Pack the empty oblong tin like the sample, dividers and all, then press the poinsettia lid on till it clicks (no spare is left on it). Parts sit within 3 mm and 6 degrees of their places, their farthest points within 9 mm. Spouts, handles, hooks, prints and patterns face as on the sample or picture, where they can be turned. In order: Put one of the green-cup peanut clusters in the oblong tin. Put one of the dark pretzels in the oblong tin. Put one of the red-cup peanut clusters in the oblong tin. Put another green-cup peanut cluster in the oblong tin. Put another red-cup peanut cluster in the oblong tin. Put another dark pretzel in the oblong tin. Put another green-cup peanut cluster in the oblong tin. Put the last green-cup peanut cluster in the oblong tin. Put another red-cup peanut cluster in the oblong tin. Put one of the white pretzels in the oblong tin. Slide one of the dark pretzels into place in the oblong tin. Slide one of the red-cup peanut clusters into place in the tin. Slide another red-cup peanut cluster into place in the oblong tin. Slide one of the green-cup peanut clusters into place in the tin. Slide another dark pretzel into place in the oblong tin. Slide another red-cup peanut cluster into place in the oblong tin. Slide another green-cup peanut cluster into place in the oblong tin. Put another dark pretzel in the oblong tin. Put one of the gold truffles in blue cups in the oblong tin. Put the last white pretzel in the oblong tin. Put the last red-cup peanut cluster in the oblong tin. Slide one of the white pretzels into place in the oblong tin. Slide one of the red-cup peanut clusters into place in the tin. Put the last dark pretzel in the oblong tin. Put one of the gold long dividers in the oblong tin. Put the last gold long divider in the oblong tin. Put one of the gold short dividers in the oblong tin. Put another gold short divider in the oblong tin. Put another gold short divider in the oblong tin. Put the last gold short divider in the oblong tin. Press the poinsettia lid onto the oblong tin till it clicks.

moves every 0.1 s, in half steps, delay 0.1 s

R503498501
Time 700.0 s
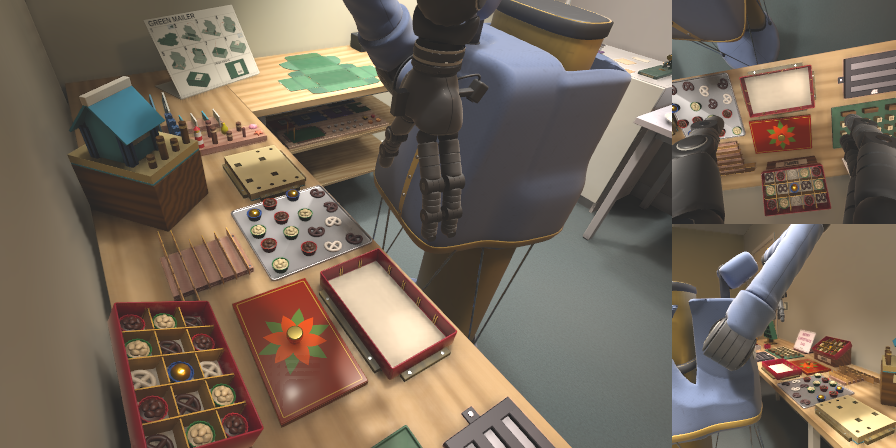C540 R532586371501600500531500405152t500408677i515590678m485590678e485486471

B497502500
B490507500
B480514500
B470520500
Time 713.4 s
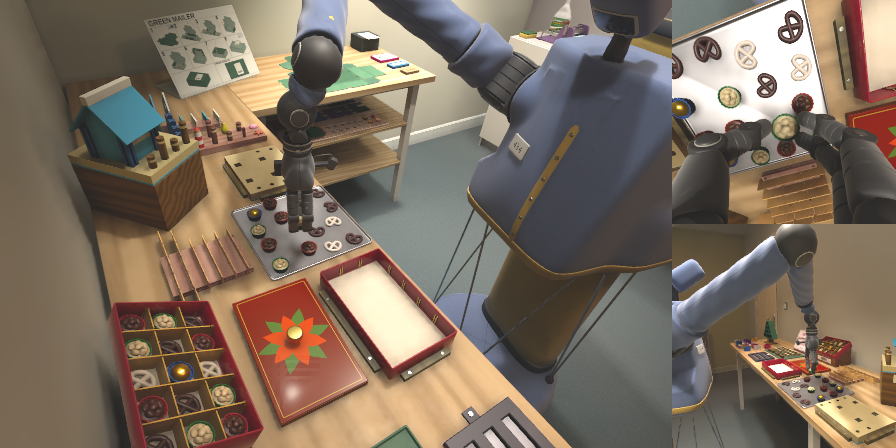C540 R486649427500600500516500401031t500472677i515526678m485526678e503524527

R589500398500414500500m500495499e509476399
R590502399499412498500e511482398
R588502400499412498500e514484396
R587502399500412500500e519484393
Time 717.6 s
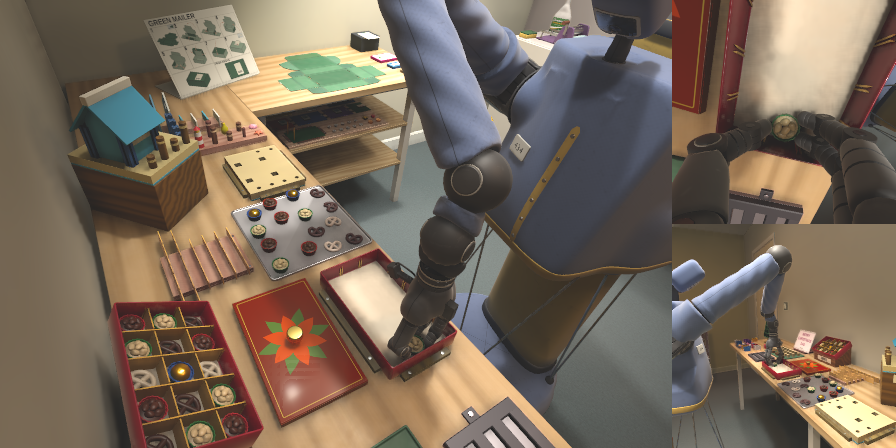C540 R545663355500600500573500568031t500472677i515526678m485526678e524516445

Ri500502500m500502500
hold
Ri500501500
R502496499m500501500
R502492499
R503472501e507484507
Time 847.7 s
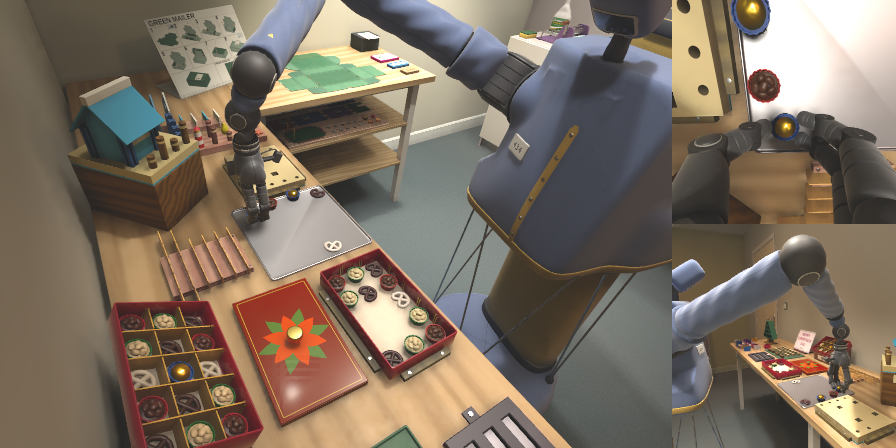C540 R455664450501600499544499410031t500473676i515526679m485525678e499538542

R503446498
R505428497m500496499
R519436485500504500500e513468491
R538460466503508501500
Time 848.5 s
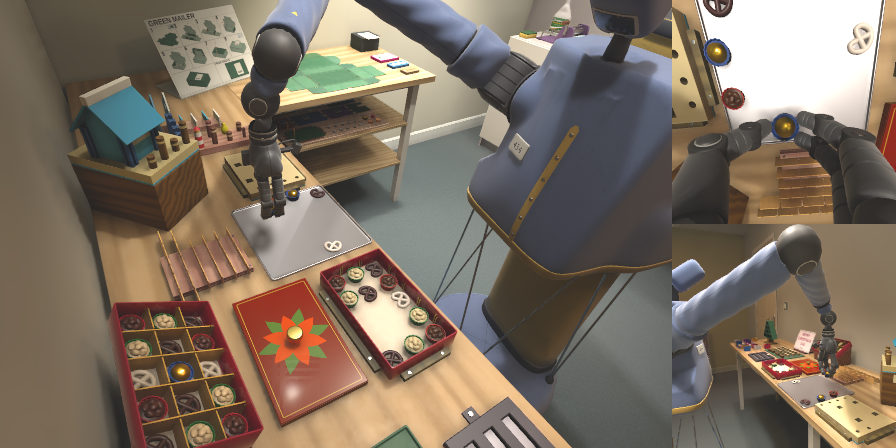C540 R469650436500600500535500406030t500473676i515526679m485525678e501530537

R603500405499520498500e488500427
R603502405499520498500m500496498e488504422
R601504406499518498500e489504417
R601502406499518498500e491504413
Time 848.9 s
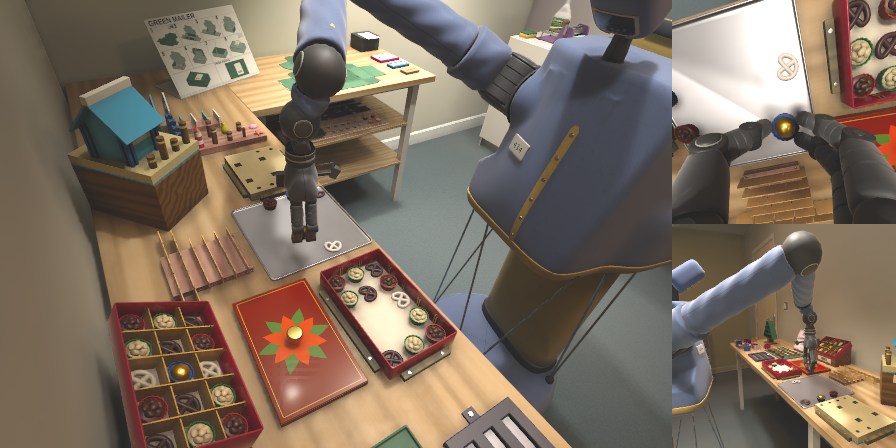C540 R490651417500600501522501402029t500473676i515525678m485525678e499529521

R602500408499518498500e495506411
R602502408499518498500e499508406
R602502408499518498500e503510401
R602502408499518498500e506510399
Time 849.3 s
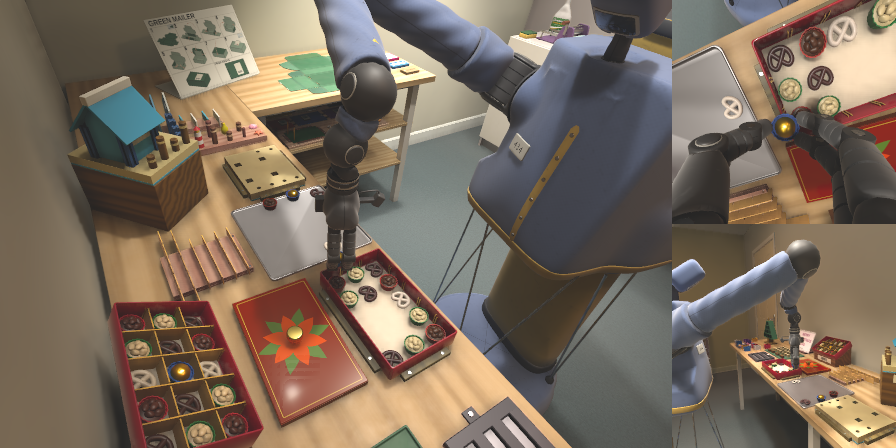C540 R508651400500600501510501401029t500473676i515525678m485525677e499529501

R599502410499518498500e510512401
R590502418500516500500e512512407
R565500442500510500500e508512435
R539498468497506499500e504508466
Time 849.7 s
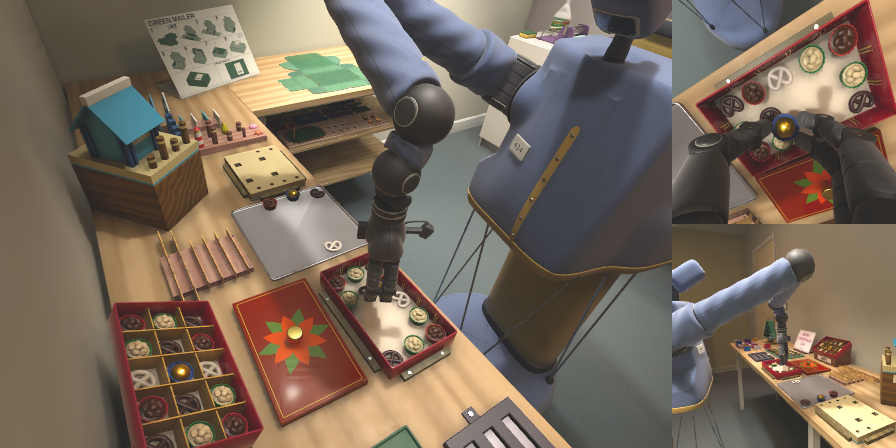C540 R528652382500600501497501400029t500473676i515525678m485525677e501530479

R516498487
R505498497
hold
hold
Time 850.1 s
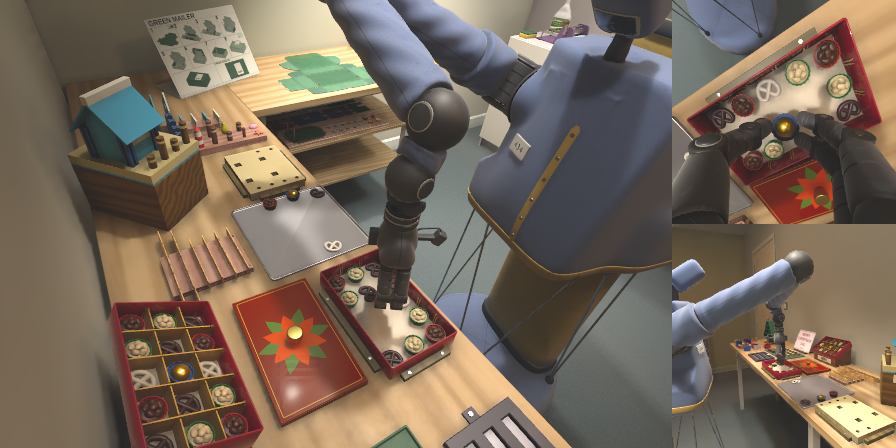C540 R533652377500600500495500400029t500473676i515525678m485525677e502530475

hold
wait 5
R503498501
hold
hold
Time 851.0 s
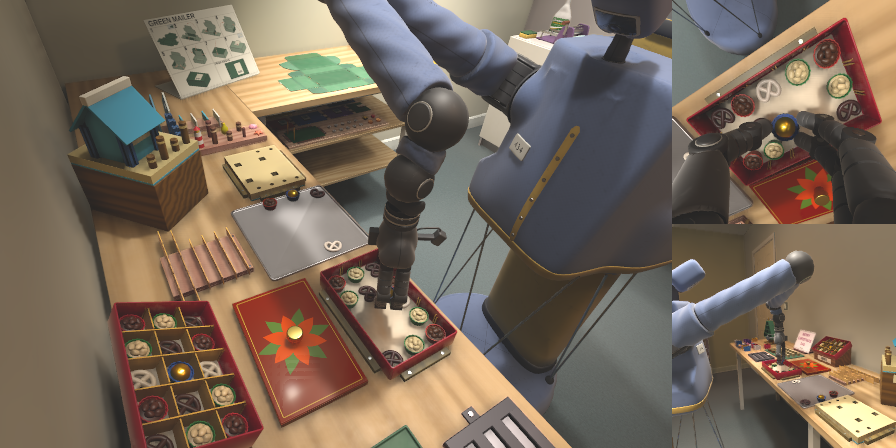C540 R533652377500600500495500400029t500473676i515525678m485525677e502530475

hold
R502500499500502500500
R502506499500506500500
R503518501
R503532501501504502500
R503542501
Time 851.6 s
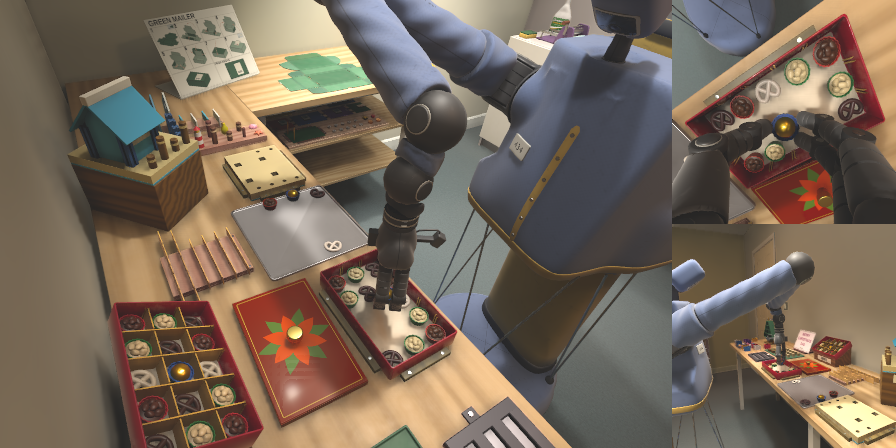C540 R533654378500600500492500400029t500473676i515525678m485525677e501532475

R502544499
R502532499500500500500
R503518498
hold
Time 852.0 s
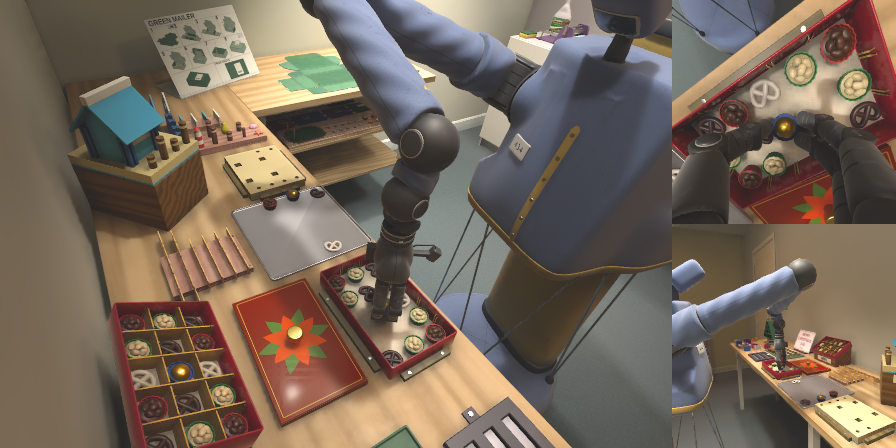C540 R532663378500600501491501400029t500473676i515525678m485525677e499538472

hold
hold
hold
Rt500505499i500496499m500497500
Rt500502500i500498500m500499500
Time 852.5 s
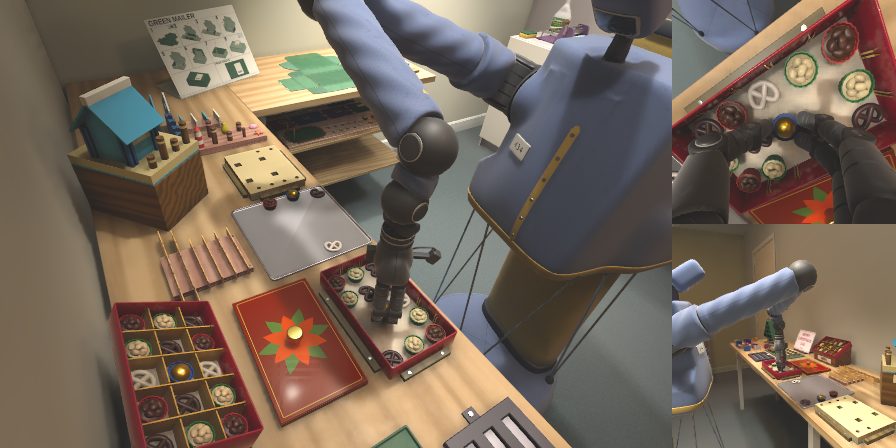C540 R533664378500600501491501400029t500473676i515525678m485525677e499538472

Rt500499500i500501500m500501500
Rt500498500i500502500m500502500
Rt500497500i500503500m500503500
hold
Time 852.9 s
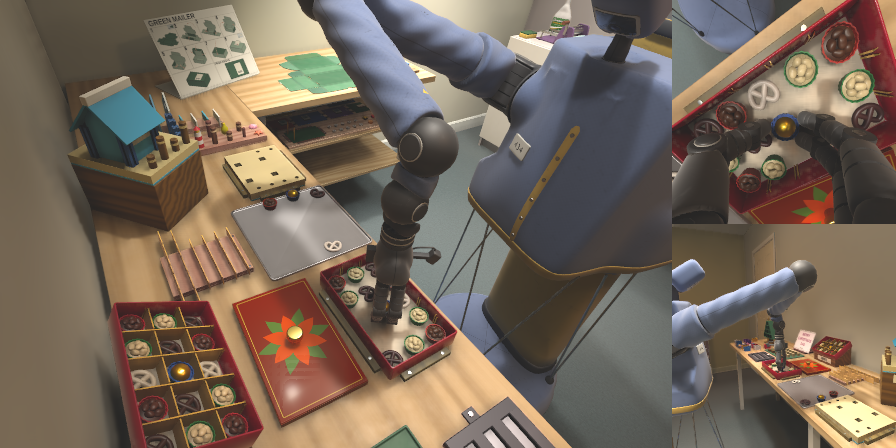C540 R533664378500600501491501400033t500471677i515527679m485526678e499538472

hold
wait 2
R503496501m500501500
R503492501
R502472499e507482507
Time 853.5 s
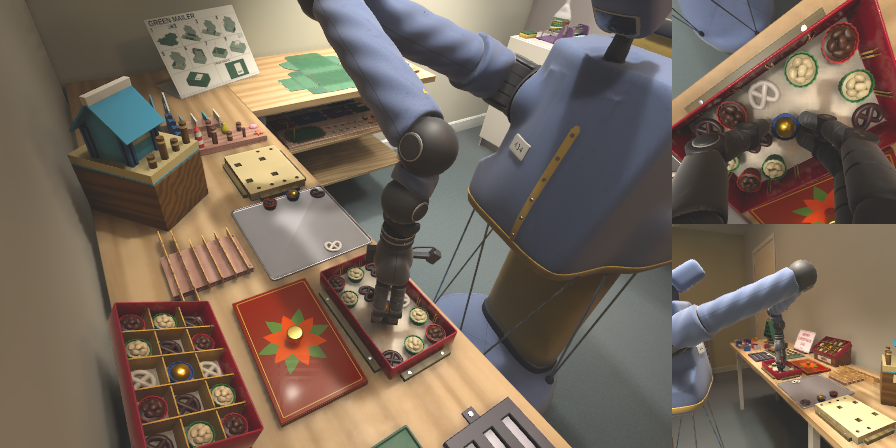C540 R533663378500600501491501400037t500469677i515529679m485528678e499538472

R502450499e511468514
R502436503500496500500e513462520
R499438510500490500500e510464527
R486460530500470500500e504472543
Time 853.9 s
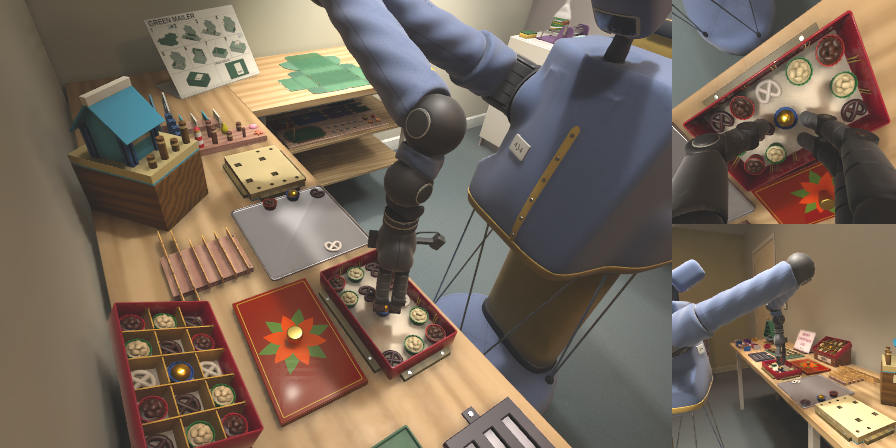C540 R533653378500600500493500400037t500469677i515529679m485529678e501532475

R471482552500448500500e497480562
R459498574502428499500e491486579
R454502584502416499500e492486591
R452502588500412500500e496486593
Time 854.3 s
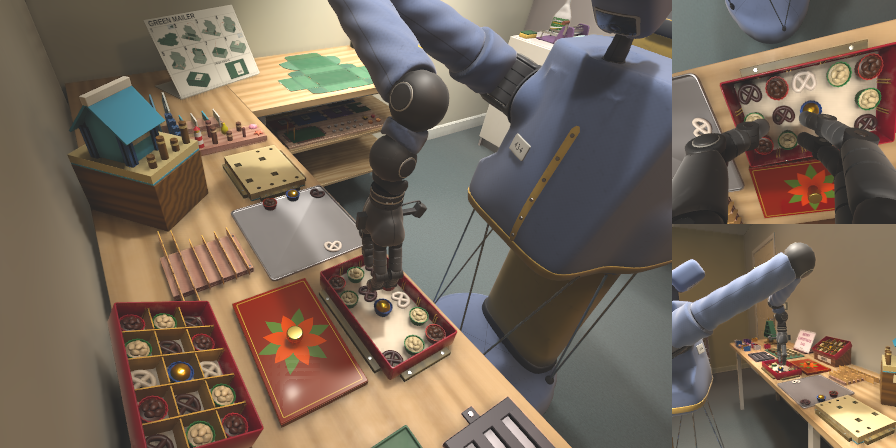C540 R526650390501600500533500406037t500469677i515529679m485529678e501527487

R454504587500414500500e499488591
R454504584501414502500e501490587
R454502584501414502500e505492585
R455502581501416502500e506492584
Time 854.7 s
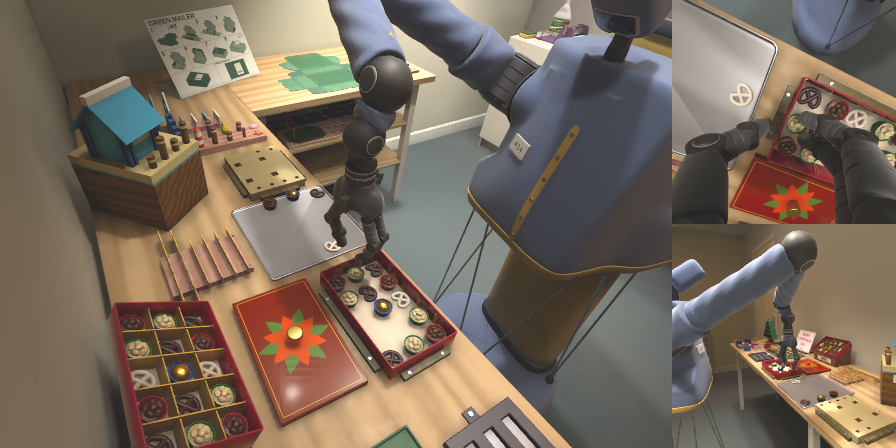C540 R516651409501600499582499443037t500469677i515529679m485529678e501524507

R455502579501420502500e510494579
R467502559503440501500e506498558
R482500535503464501500e503500531
R494498513501484502500e501500513
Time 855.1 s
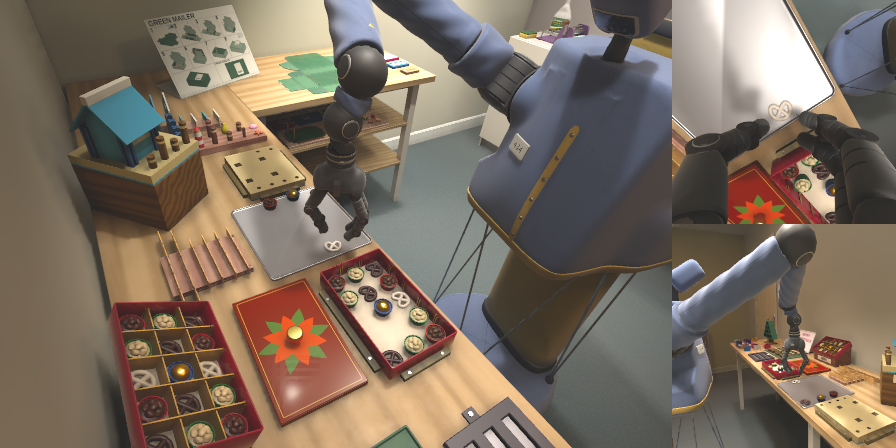C540 R508652423501600499599499489037t500469677i515529679m485529678e503522523

R499498503501494502500
hold
hold
hold
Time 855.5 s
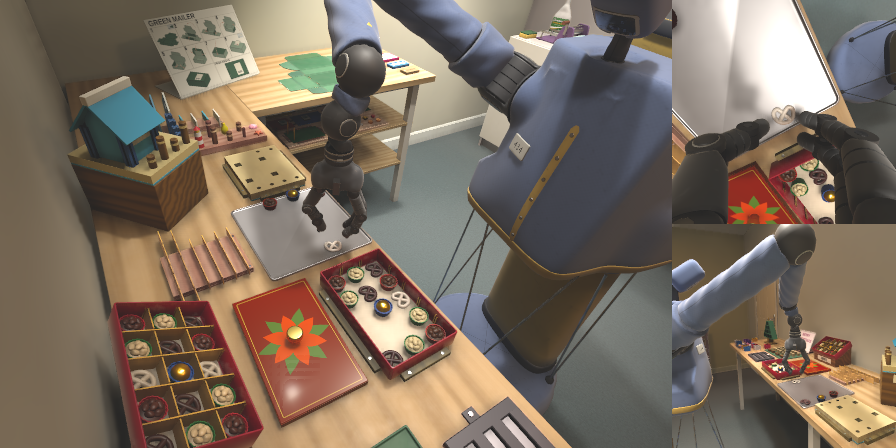C540 R507652424501600500600499494037t500469677i515529679m485529678e504522524

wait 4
R503498498
hold
hold
hold
R504498500t500502499i500498499
R504502500t500505499i500495499m500497500
R503516498t500503500i500497500
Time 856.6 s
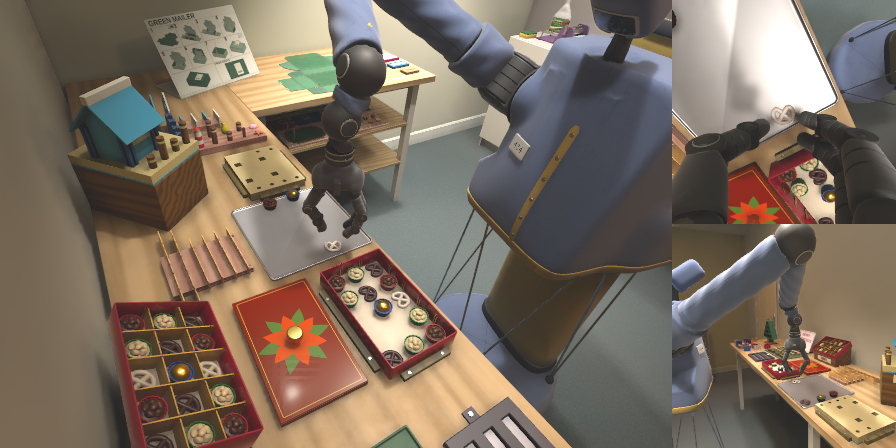C540 R507652424501600500600499494037t500470677i515528678m485529678e504522524

R502530499t500504499i500497499
R502542499t500508497i500494498m500494498
R502542499t500499500i500501500m500499500
R502530499t500497501i500502501e488520496
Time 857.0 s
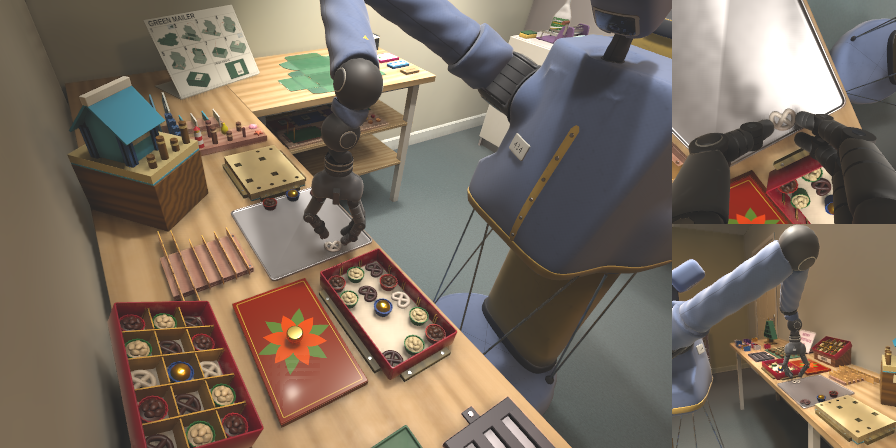C540 R507658424501600500600499494027t500475675i515524677m485525677e501525523

R503516498e493510497
hold
R503500501
hold
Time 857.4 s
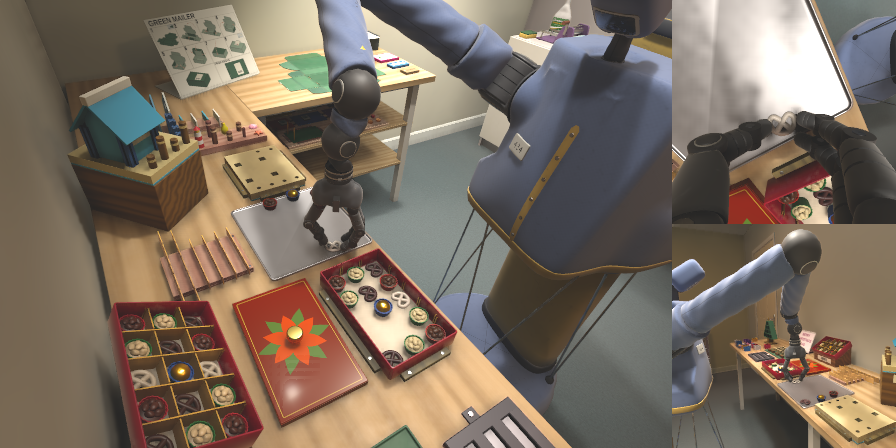C540 R508663424501600500600499494030t500473676i515525678m485525678e500528521

hold
Rt500503500i500496500m500497500
Rt500504500i500495500m500496500
Rt500504500i500495500
Rt500504500i500495500m500496500
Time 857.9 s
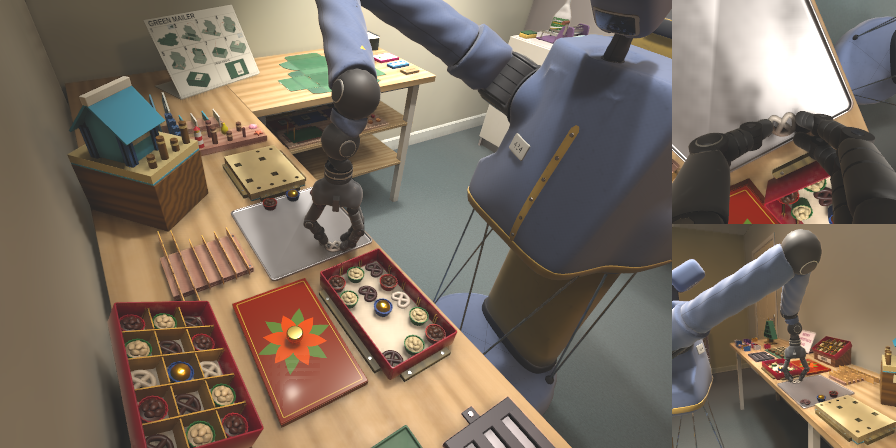C540 R508663424501600500600499494026t500475676i515523678m485523678e500528521

Rt500504500i500495500m500496500
Rt500504500i500495500m500496500
Rt500499500i500500499m500496500
Ri500500499m500496500
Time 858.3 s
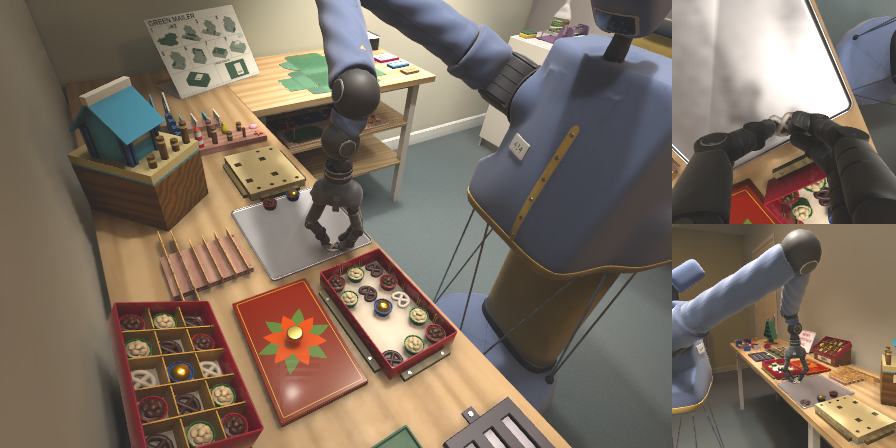C540 R507663424501600500600499494019t500478677i515519679m485519678e500528521

Rt500503499i500497499m500499500
Rt500506498i500495499m500499499
Rt500505499i500496499
Ri500496499m500499499
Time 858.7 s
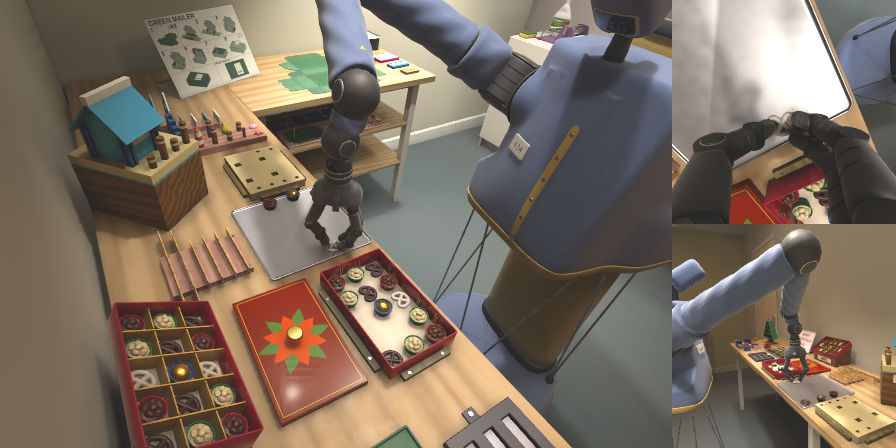C540 R507663424501600500600499494018t500478677i515519678m485518678e500528521

R502494499
R502488499
R502478499
R502458499
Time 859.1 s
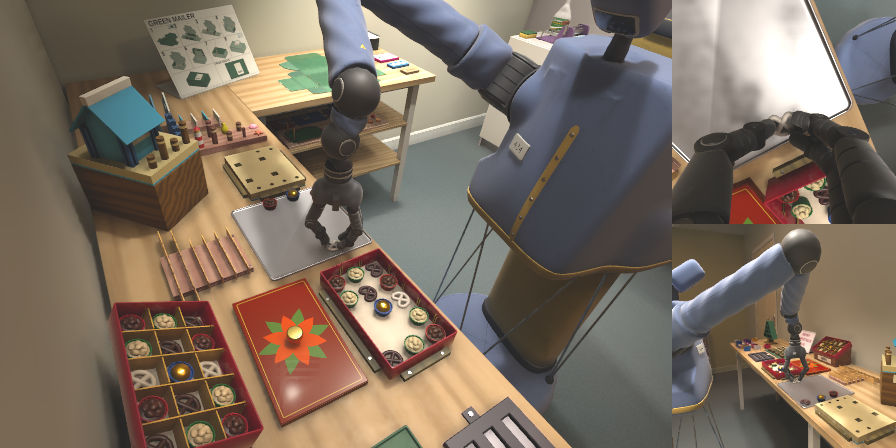C540 R507662424501600500600499494018t500478677i515519678m485518678e500527522

R503438498
R505438490500492500500e520466506
R509456477500478500500i500495499e516470487
R513478454502456499500t500505499e508480457
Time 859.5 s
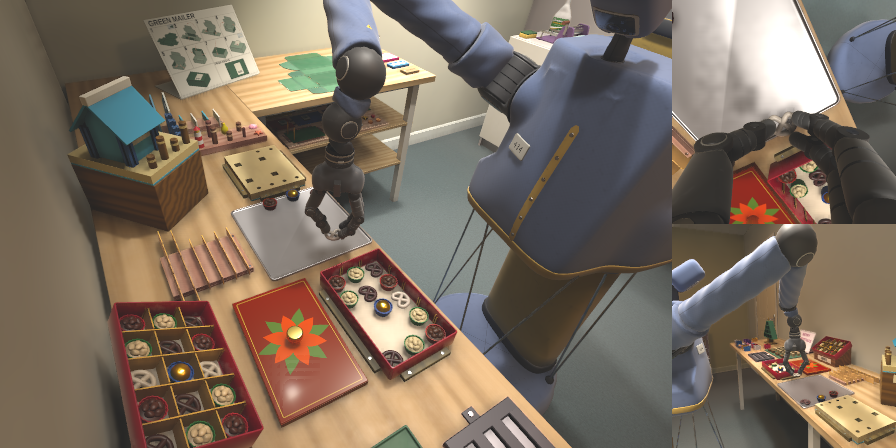C540 R508652424501600499600499496018t500478677i515519678m485518678e503522524

R520494435502436499500e503488434
R521502422500422500500t500505498i500495498m500498499e503490420
R524502418500416500500e505488416
R525502417498416501500e510488415
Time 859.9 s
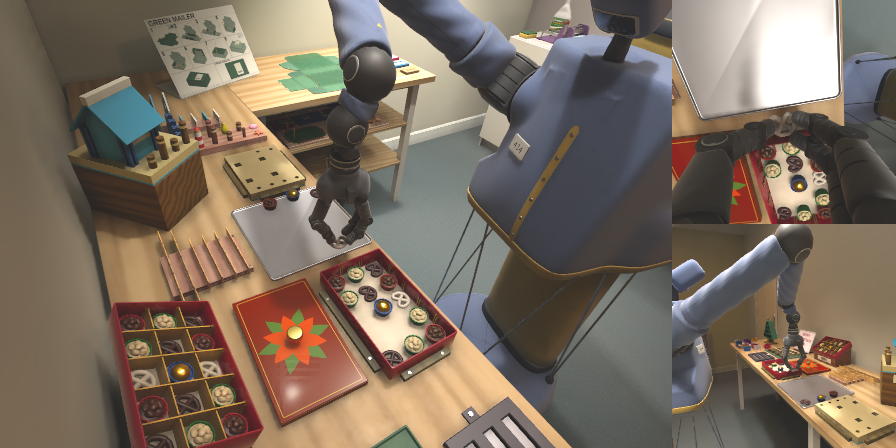C540 R510650412501600500593499537018t500478677i515519679m485518678e505518511

R525504417498416501500e512490416
R524502418498414501500e515490416
R525502417500414500500e520490416
R525502417500416500500e522490417
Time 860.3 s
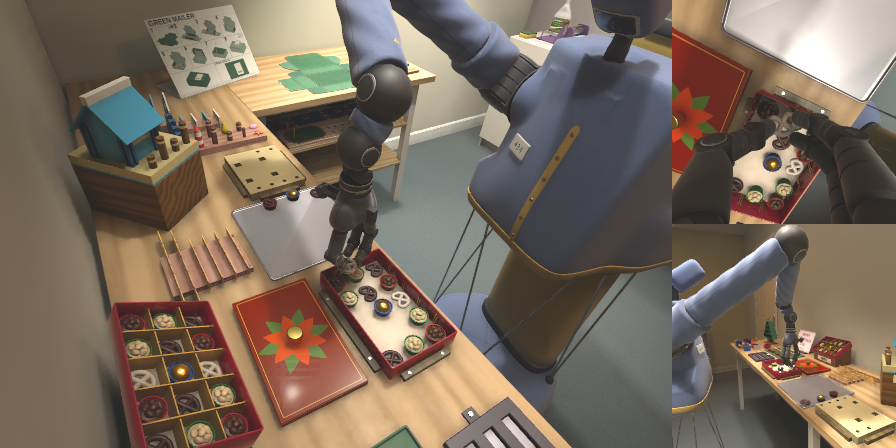C540 R514651397501600501561499579018t500478677i515519679m485518678e508514492

R525504417497416499500e526492419
R523502421497420499500
R521502429498428501500
R515500450498450501500
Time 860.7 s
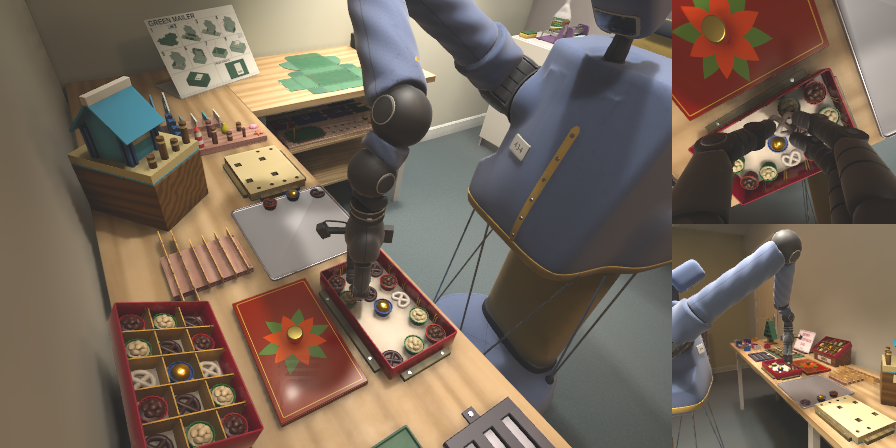C540 R519652378501600501498499600018t500478677i515519679m485518678e514512474

R510500472498472501500
R506498491497488499500
R503498498
hold
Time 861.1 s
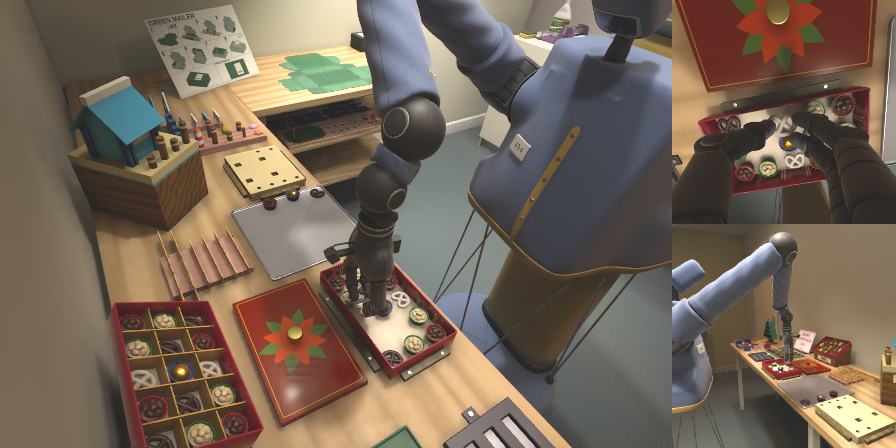C540 R521652371501600501473500596018t500478677i515519679m485518678e517511467

hold
hold
R502498499
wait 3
R507498493
R515498483501504502500
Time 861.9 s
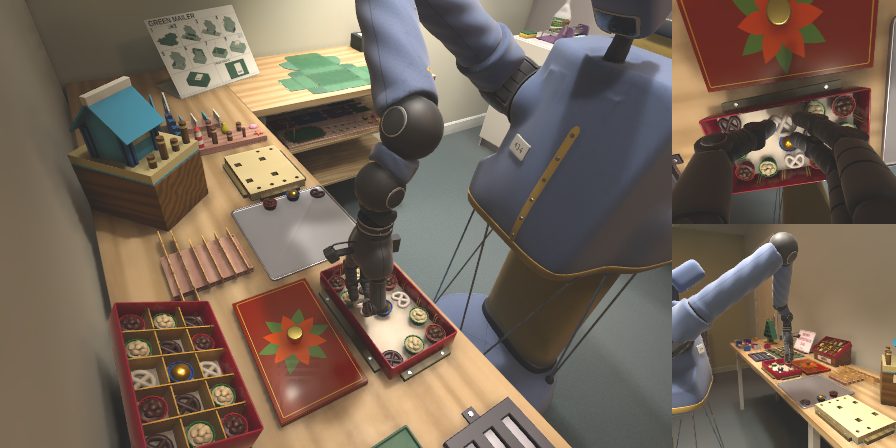C540 R521652371501600500473501596018t500478677i515519679m485518678e517511468

R524502470501508502500
R530506462500508500500
R523518469500506500500
R512530482
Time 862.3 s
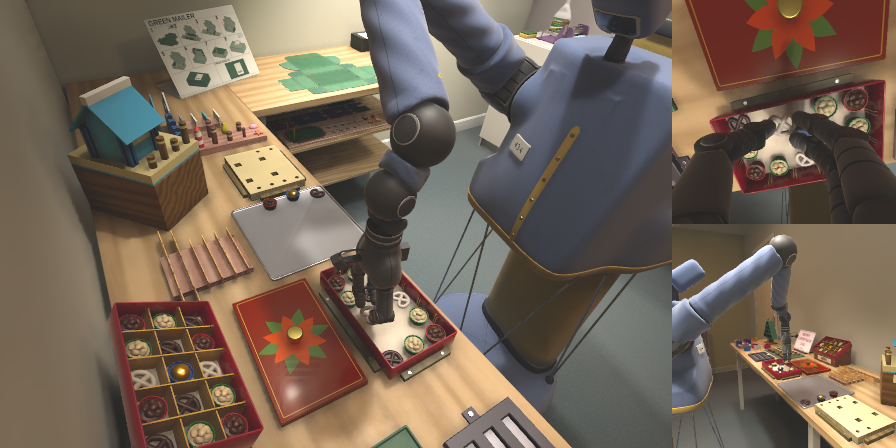C540 R525653366501600500477500597018t500478677i515519679m485518678e518512462

R504538495500502500500e491524479
R503538498
R503528501
R503516501
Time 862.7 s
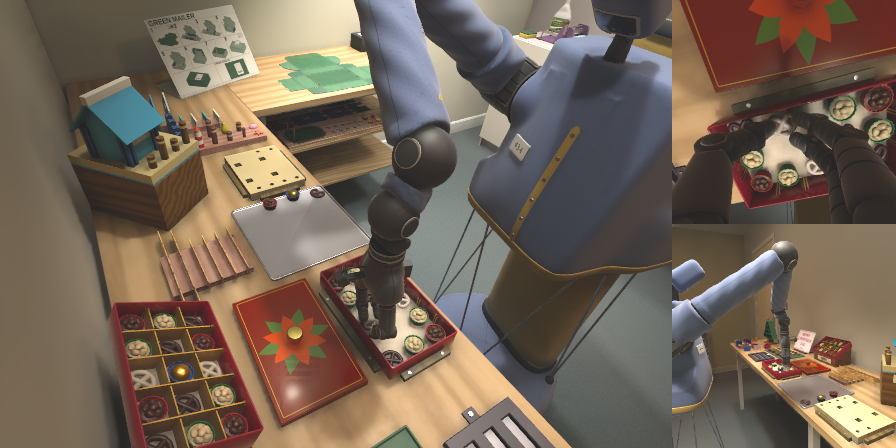C540 R526660363501600500478500598018t500478677i515519679m485518678e517517458

hold
hold
hold
hold
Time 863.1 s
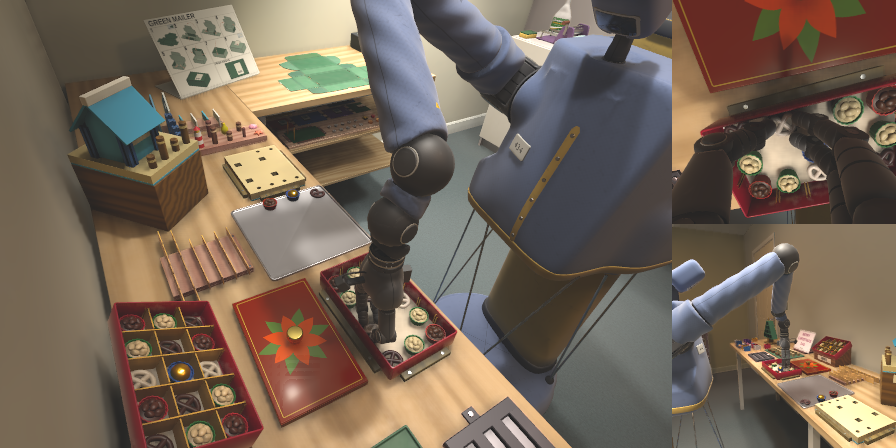C540 R526663364501600500478500598018t500478677i515519679m485518678e516518457

Rt500502499i500499499m500501500
Rt500499499i500502499m500504500
Rt500497500i500504500m500504501
Ri500504500
Ri500502500m500502500
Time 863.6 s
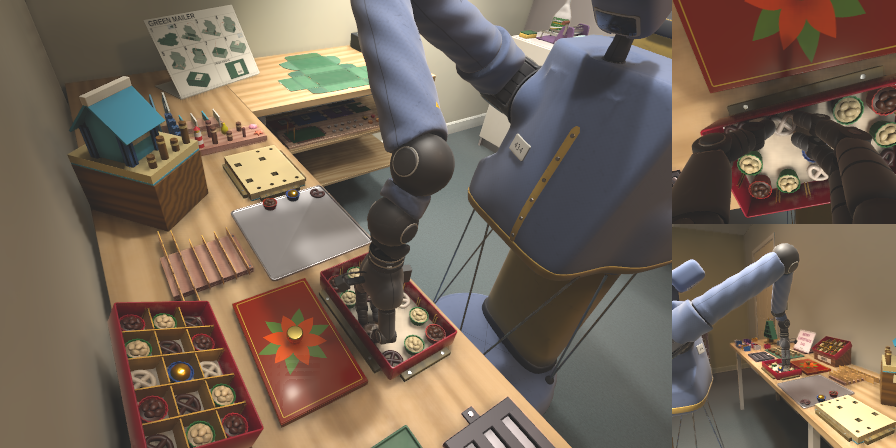C540 R526663364501600500478500598021t500477676i515521678m485521678e516518457

Rm500501500
R502496499
R502484499
R503464501
R501446502
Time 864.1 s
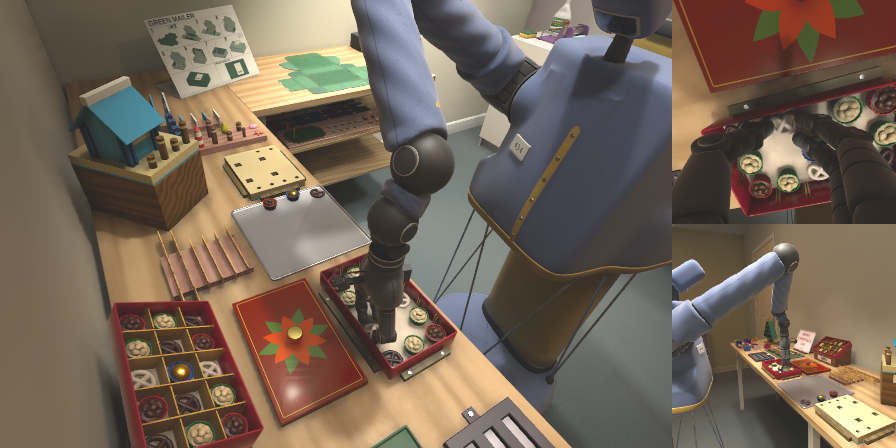C540 R526662364501600500478500598025t500476677i515523678m485523678e516518458

R500438504500502500500
R491448520500508500500
R473468546500516500500e490484551
R452486574502526499500e476494573
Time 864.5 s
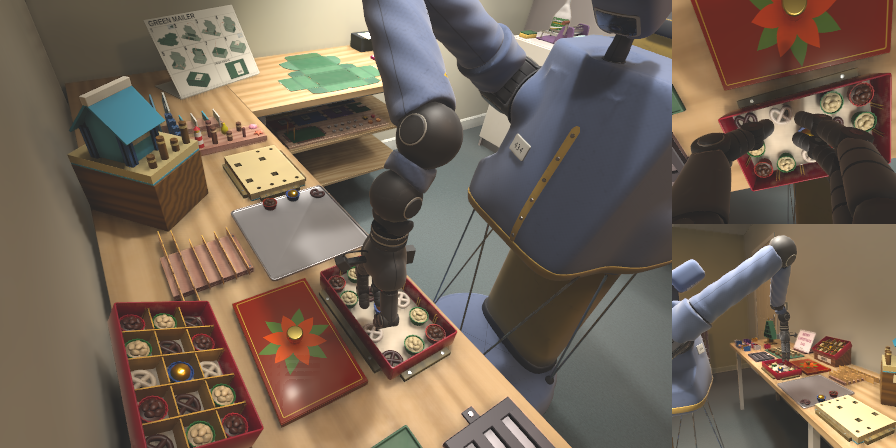C540 R525651365501600500481500598025t500475677i515523678m485523678e518512463

R437496595502534499500e469502592
R434498604500538500500e466508603
R432496605500540500500e469508608
R432496605500540500500e474508604
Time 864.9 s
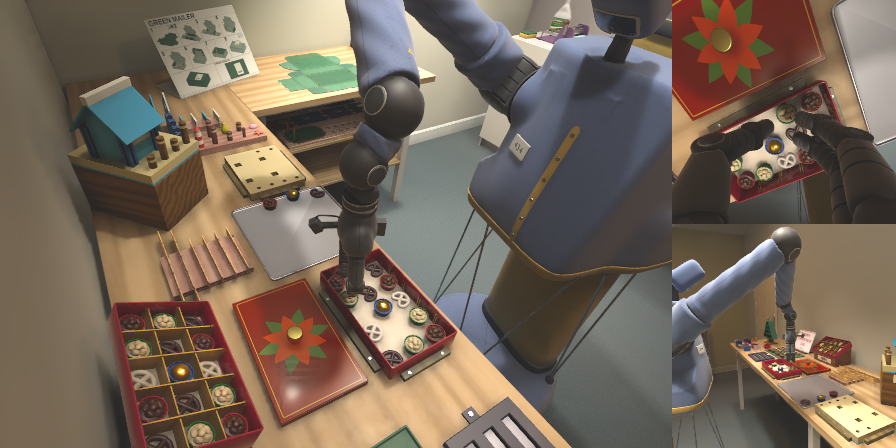C540 R514649384501600500503500600025t500475677i515523678m485523678e513511482

R432496605503538501500
R433496607503538501500
R434496604503538501500e488514600
R432498605501538502500e493514597
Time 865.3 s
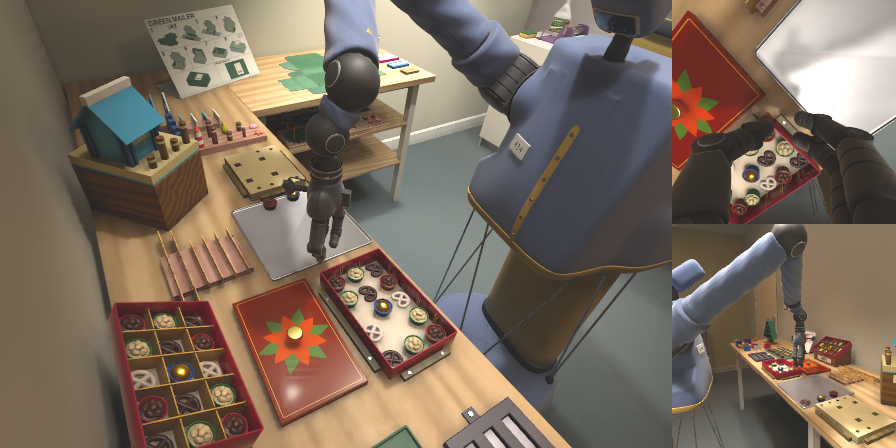C540 R499649406501600499531500595025t500475677i515523678m485523678e508512505

R432496605501538502500e498514596
R432496605502540499500e500516595
R432496605502540499500e501518590
R432496605503538501500e505518585
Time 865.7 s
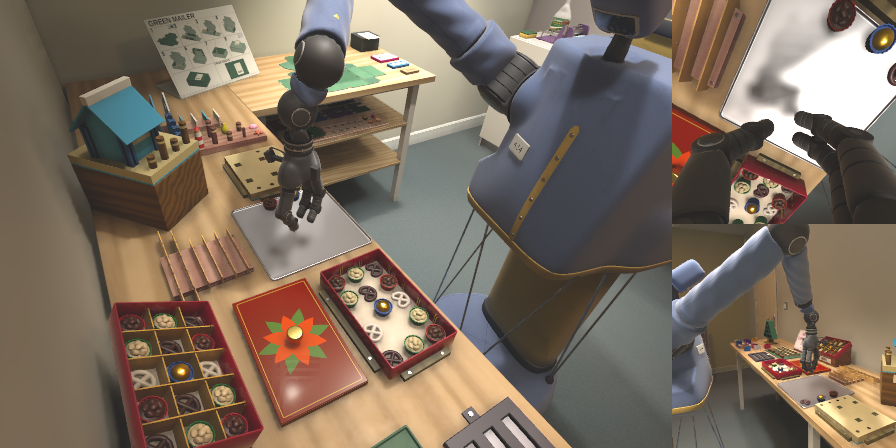C540 R487649426501600499553500585025t500475677i515523678m485523678e508515526

R432496605501538502500e501534590
R436498600501538502500e493554593
R439500594503534501500
R454508572503526501500e494540554
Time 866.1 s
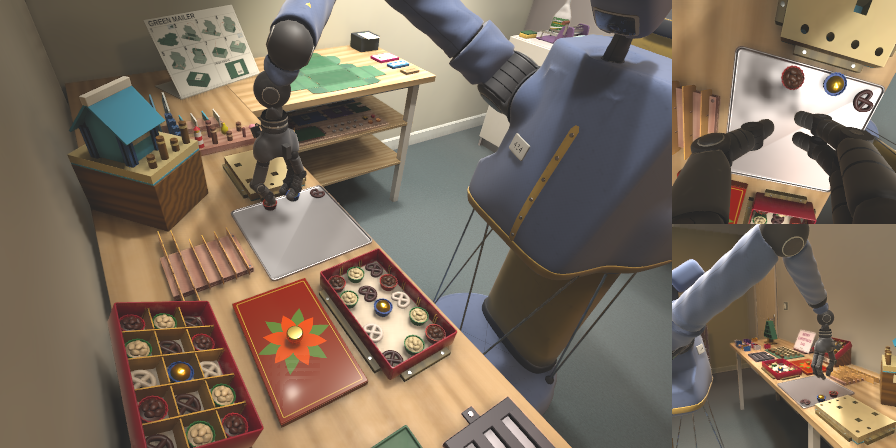C540 R471649451502600498577500564025t500475677i515523678m485523678e509522547

R473514539501516502500e488546536
R491516515e482546521
R499510503503502501500e487528506
hold
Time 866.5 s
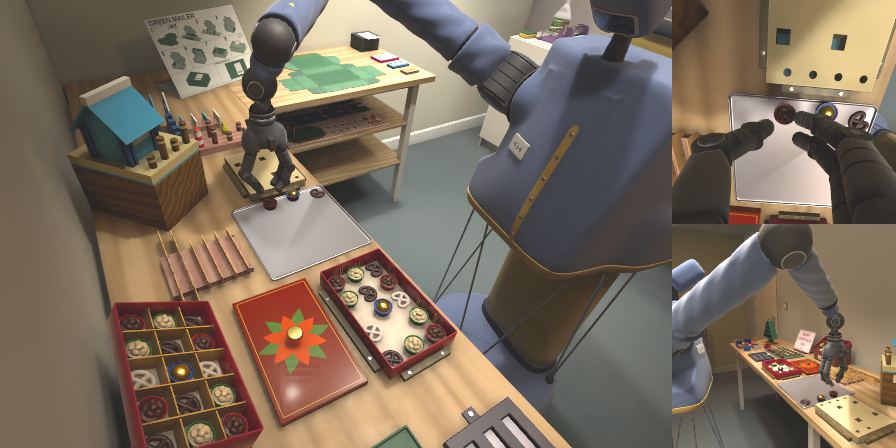C540 R464652462502600499585499553025t500475677i515523678m485523678e507530556

hold
hold
hold
hold
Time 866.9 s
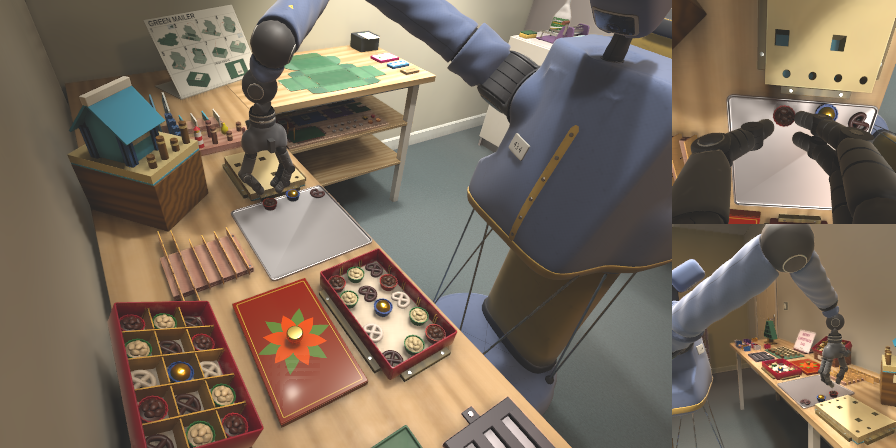C540 R464652462502600499585499553025t500475677i515523678m485523678e507531556

hold
R502500499t500493500i500508500m500508500
R502504499
R502518499t500494500
R502530499
R502542499
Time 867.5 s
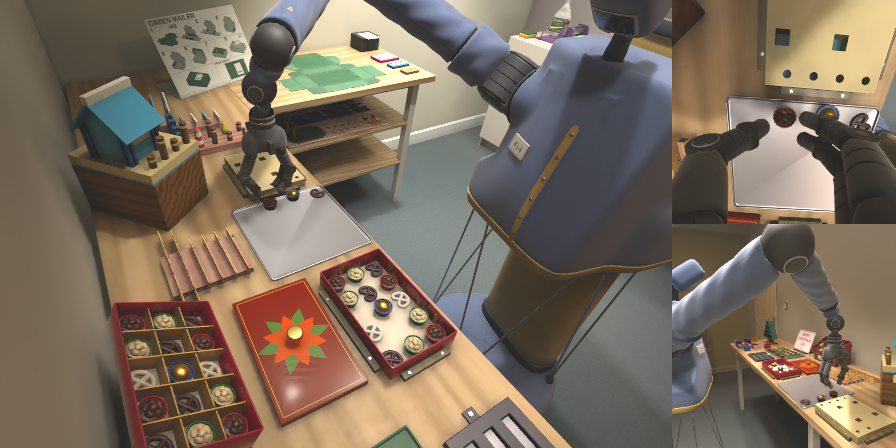C540 R464654462502600500585499553038t500469677i515530678m485530678e506532555

R503542498
R504532500
R504516500
R502504499
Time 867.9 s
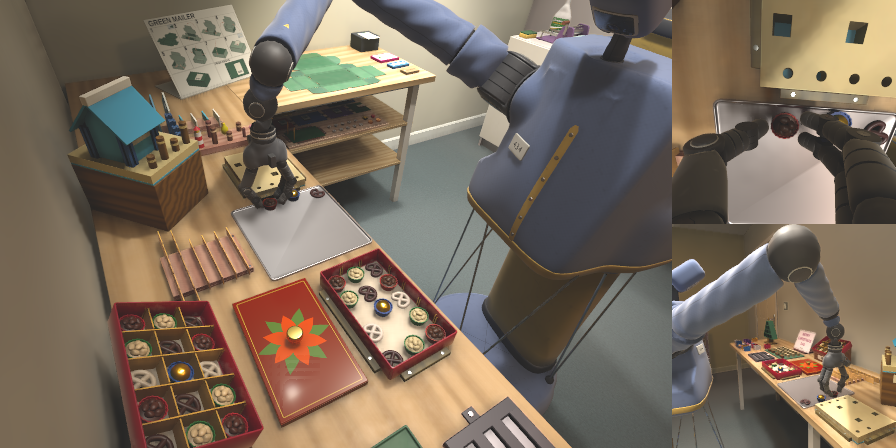C540 R464663462502600500585499553040t500468677i515531678m485530678e503537555

hold
hold
hold
Rt500505500i500495500m500495500
hold
